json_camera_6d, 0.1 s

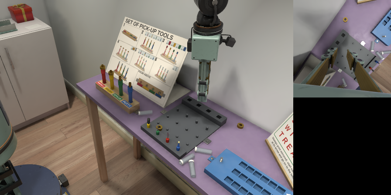R 212 -20 883, 9 79 60, -31 59 -74, 39. Camera 637, 1 -80 -59
{"arm": {"position": [0.212, -0.020, 0.883], "rotation": [0.947, 0.121, -0.297, -0.309, 0.595, -0.742], "gripper": 0.039}}

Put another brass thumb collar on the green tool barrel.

{"arm": {"position": [0.249, -0.003, 0.877], "rotation": [0.984, -0.001, -0.177, -0.139, 0.617, -0.774], "gripper": 0.039}}
